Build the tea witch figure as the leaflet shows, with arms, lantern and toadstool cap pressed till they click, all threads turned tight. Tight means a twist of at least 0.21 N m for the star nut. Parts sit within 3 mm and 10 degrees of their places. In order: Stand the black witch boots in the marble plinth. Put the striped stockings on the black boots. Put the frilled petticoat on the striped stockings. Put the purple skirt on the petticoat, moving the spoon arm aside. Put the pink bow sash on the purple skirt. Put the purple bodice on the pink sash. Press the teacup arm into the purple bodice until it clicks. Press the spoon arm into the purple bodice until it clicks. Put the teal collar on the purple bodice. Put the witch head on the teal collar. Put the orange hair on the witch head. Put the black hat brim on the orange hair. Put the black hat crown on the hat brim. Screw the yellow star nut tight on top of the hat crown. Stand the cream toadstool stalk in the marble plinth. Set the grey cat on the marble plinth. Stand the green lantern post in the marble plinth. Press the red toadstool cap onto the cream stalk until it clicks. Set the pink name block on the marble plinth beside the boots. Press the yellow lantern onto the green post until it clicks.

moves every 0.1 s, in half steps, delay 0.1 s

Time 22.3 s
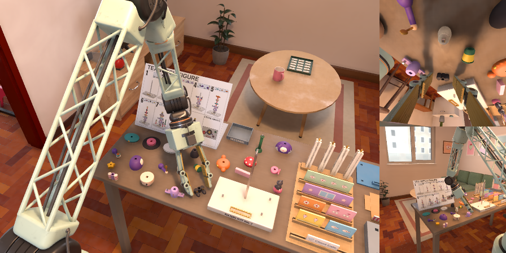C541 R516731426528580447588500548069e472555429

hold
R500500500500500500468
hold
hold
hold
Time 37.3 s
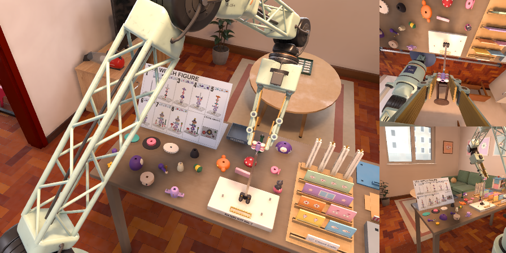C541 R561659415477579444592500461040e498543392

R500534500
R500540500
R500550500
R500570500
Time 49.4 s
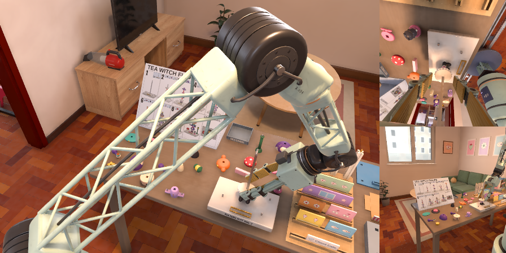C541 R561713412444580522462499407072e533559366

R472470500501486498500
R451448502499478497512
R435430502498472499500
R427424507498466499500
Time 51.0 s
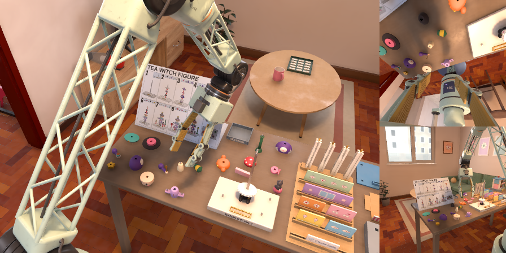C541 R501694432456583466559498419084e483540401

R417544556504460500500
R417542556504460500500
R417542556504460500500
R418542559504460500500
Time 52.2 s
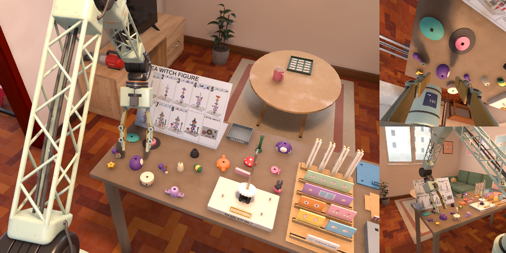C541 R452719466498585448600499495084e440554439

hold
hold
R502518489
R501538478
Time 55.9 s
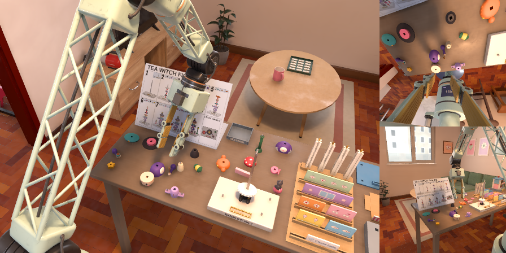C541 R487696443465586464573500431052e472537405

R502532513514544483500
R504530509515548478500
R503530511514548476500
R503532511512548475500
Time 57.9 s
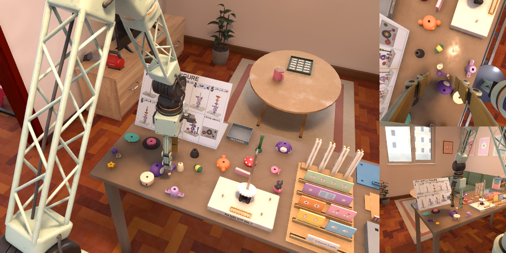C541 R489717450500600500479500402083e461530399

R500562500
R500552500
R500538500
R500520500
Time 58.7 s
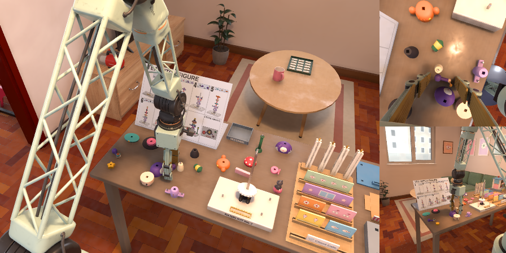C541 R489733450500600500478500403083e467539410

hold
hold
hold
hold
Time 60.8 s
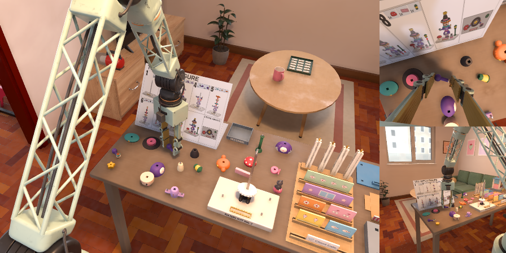C541 R488728475500600499571499429056e462543418

hold
R500498500
hold
hold
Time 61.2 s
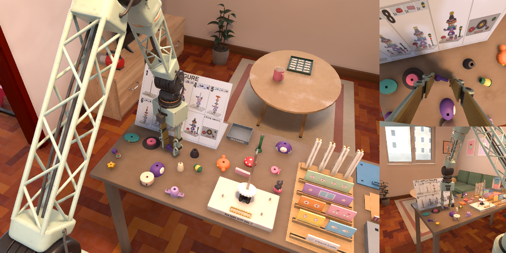C541 R488729476500600500574500432056e462543419

R500508500
R500518500
R500520500500498500500
R500512500
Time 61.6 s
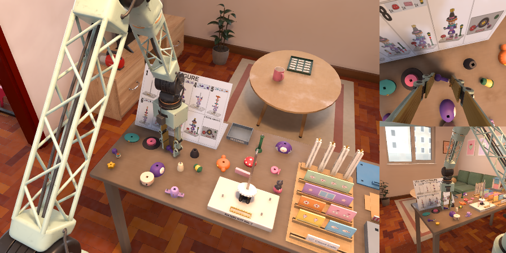C541 R488731476500600500574500432056e463545421

R500508500
R500508500
hold
hold
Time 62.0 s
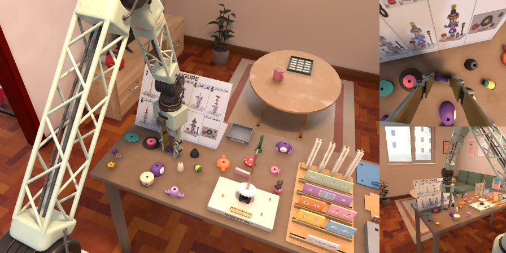C541 R488733476500600500574500433056e463546422

R500502500500500500518
hold
hold
hold
hold
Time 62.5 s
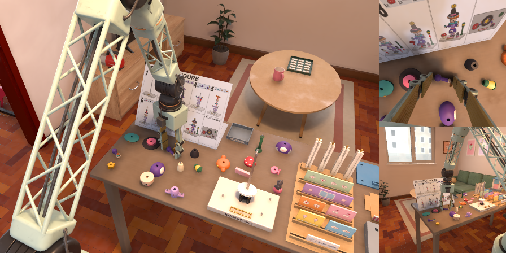C541 R488733476500600500574500433074e463546422

hold
R498496496498500503500
R492488482490494510500
R485476466479488516510
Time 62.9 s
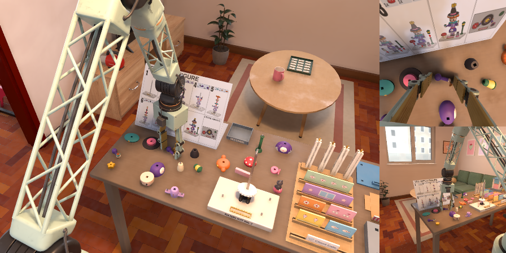C541 R487732475498600498574500433074e464546422

R476466454470484524500
R472460445463482529500
R474460441458480529500
R475462447459482527500
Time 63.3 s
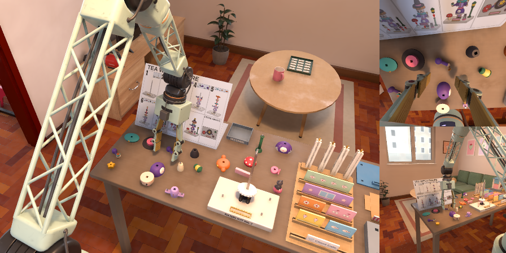C541 R482725464484596476582500443084e466547422

R482470460467486521500
R488482472476490514500
R495490485
hold
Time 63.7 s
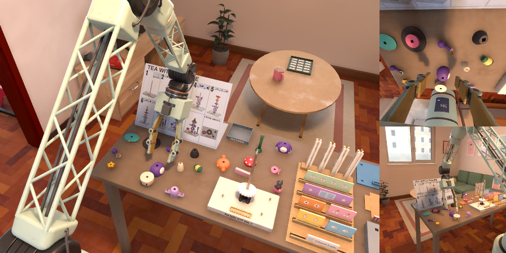C541 R479719457476587458587500451084e468552427

R500500500496500502500
hold
hold
R495518488
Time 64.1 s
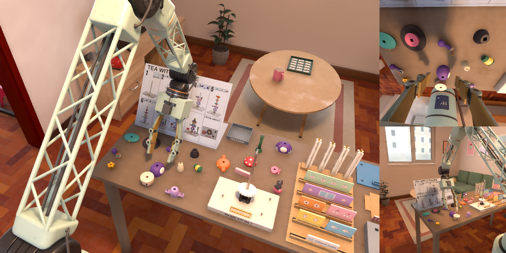C541 R479719457475586455587500451084e469554429

R489538480
R486546476
R488542477
R489536480
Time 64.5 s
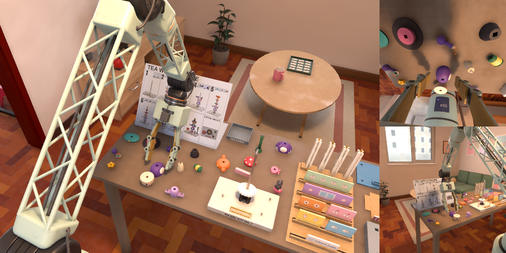C541 R476727453475585455587500451084e470556431

R492528486
R497514494
hold
R500498500
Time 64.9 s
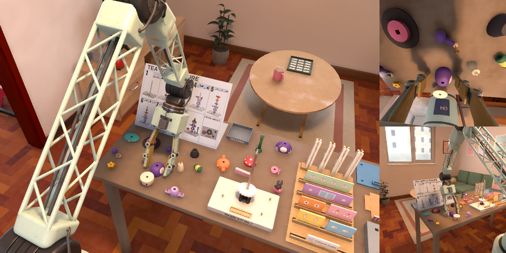C541 R475732450475585455587500451084e470558433

hold
R500500500500500500468
hold
hold
hold
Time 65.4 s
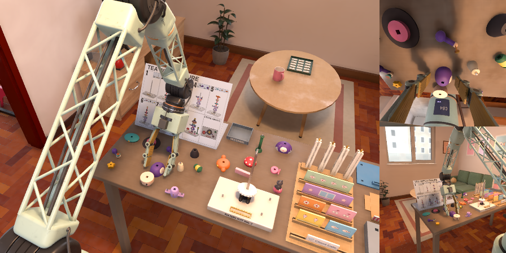C541 R475732450475586455587500451084e470558433

hold
hold
hold
hold
R501496498500500500494
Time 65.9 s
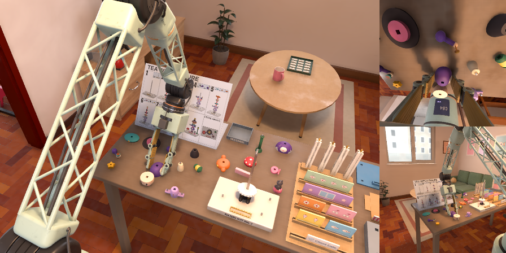C541 R475732450475586455587500451057e470558433

R506476497500504500500
R516450493500508500500
R532426484500516500500
R547416478500526500500
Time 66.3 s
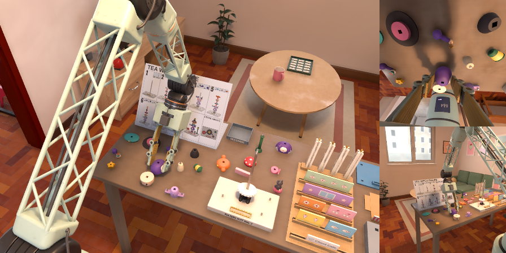C541 R476726449474586456586500449057e470555429

R559414474499532502500
R562418473496534502500
R565422471496534502500
R567424472497534501500
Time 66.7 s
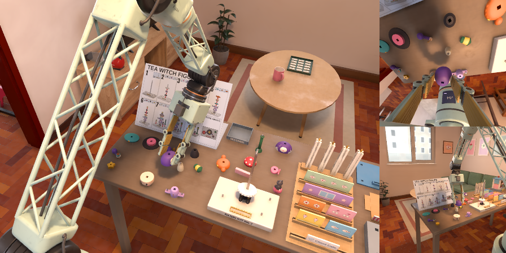C541 R490706443464586465570501429057e477544412

R568424470497536501500
R568422470497536501500
R566422469496536502500
R566422469496536502500
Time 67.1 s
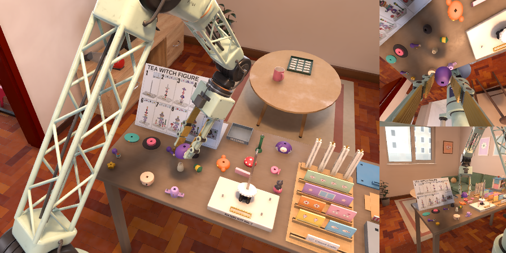C541 R505689437455586476548501412057e483536395

R567424472497534501500
R568424470497534501500
R571428469499536502500
R574432467499538502500
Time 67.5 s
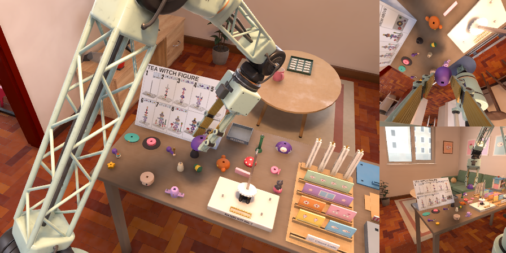C541 R517674431451586487526500403057e486531381

R580442465499538502500
R585450464499538502500
R591460462499538502500
R593472459500538500500
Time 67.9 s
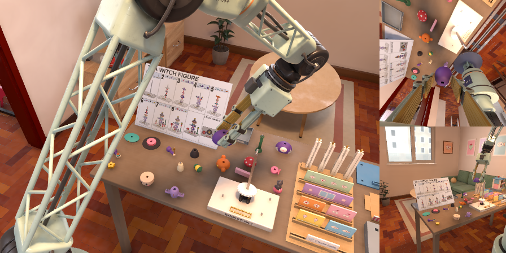C541 R537659422448586504493501400057e491529368

R593484459498538499500
R589492461498536499500
R570500471498528499500
R549504479501518498500
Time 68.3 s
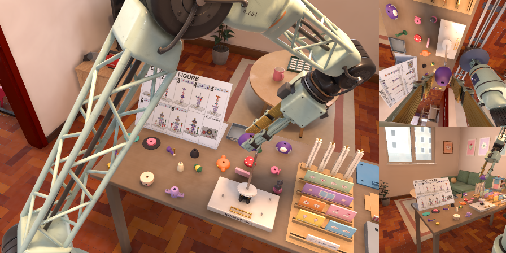C541 R556656414451585517467500406057e499531359

R526504492499508497500
hold
R499500502
hold
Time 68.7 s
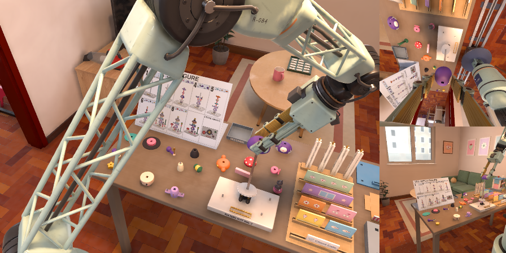C541 R561656412452586520462500408057e502532357

R500500500
R500506500
R500514500
R500524500500502500500
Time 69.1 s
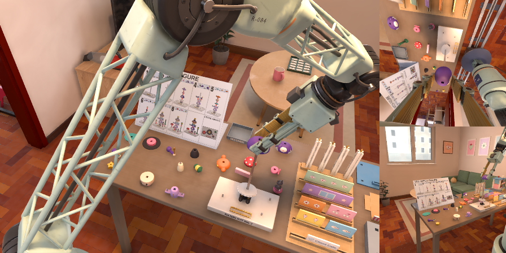C541 R561657412452586520462500408057e502532357

R500530500
R500532500
R500534500
R501542498
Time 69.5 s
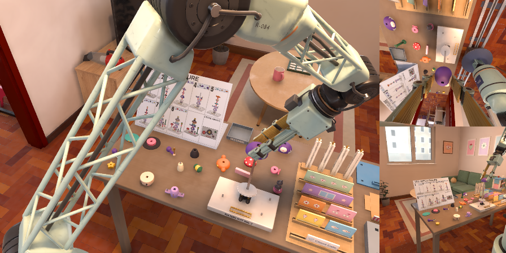C541 R560664412452585520461500408057e504534358

R502552501
R500572500
R500590500
R500598500
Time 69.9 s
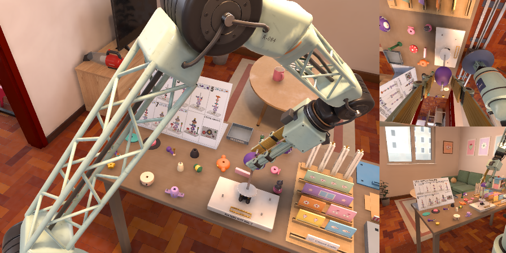C541 R561677412452585520461500408057e509538360

R500598500
R500594500
R500590500
R500570500
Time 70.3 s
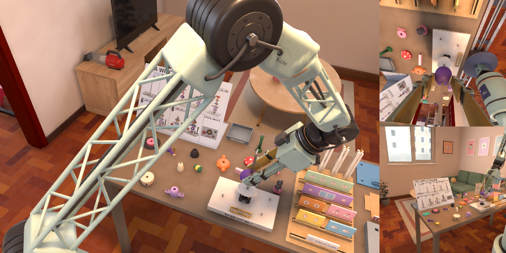C541 R561699412452585520461500408057e519546363

R500550500
R500534500
R500526500
R500512500
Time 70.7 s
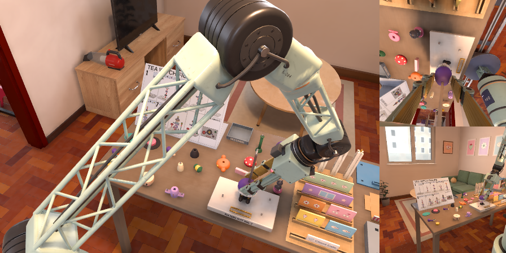C541 R561709412452586520461500408057e524551365

hold
hold
R500502500500500500517
hold
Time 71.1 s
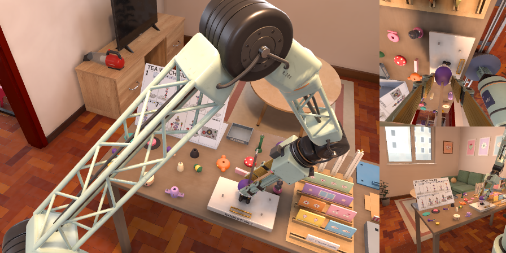C541 R561710412453586520461500408057e525552366

hold
hold
R503496499
R515484497
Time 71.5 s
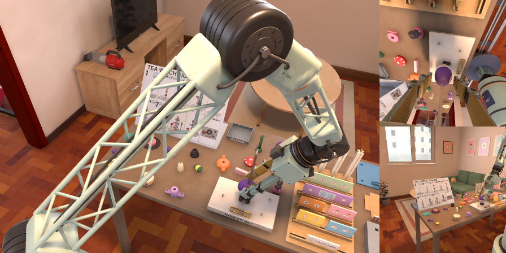C541 R561710412453586520461500408074e525552366

R533470498499500497492
R553460512496502491500
R567460532493502484500
R570472554490504478500
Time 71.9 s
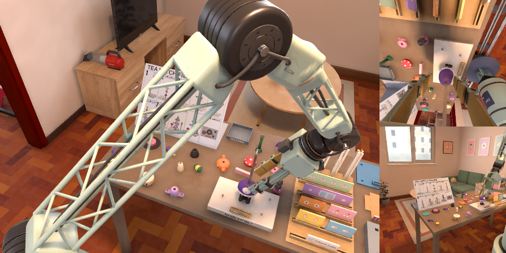C541 R569703413457588519460500408070e524551365

R567490568489506475500
R558502579488506472500
R554512582487506470500
R551520584487506470500
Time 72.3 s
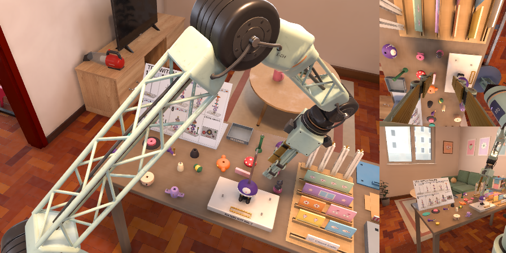C541 R583701428472595512457498410066e521552374

R547528582489506471500
R545542579491506472500
R540554571491506472500
R531570555492504477500
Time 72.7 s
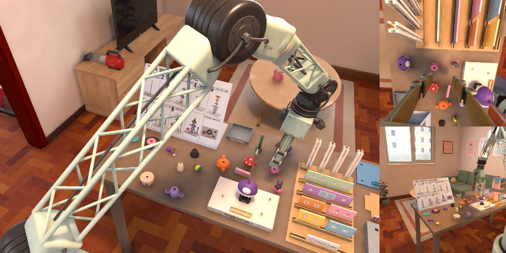C541 R594708445490599503453498412066e520557388

R520574537496502484500
R512562519
R504544509501500494500
R501522503
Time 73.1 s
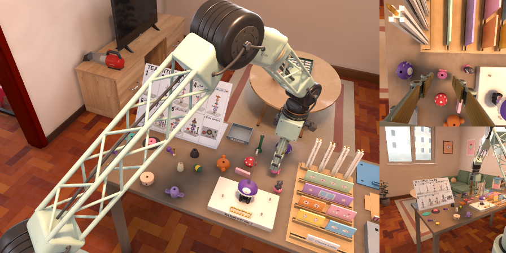C541 R598721452498600499452498412066e522566398

R499508502
hold
R500500500501500498500
hold
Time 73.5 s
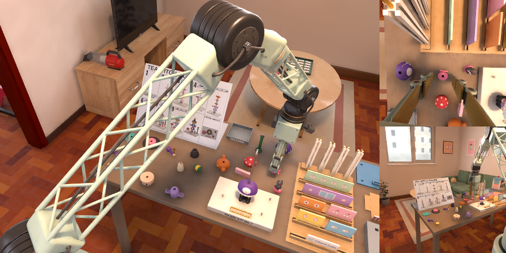C541 R598724452500600500452500412066e523567398

R498504499
R501522498
R501536498
R503540499
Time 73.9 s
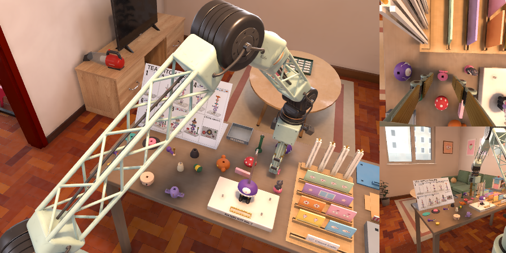C541 R598726452500600500452500412066e523567399

R500532500
R500518500
hold
hold
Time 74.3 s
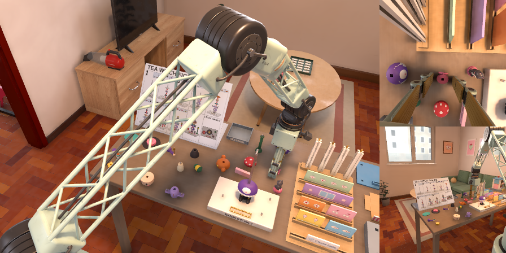C541 R598733452500600500452500412066e525571400

R500500500500498500468
hold
hold
hold
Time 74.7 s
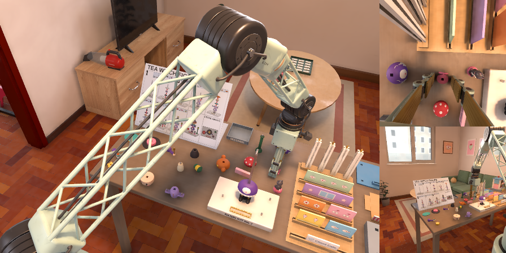C541 R598733452500600500452500412050e525571400

hold
hold
R500496500500502500500
R497478498500506500495
R490452494500510500500
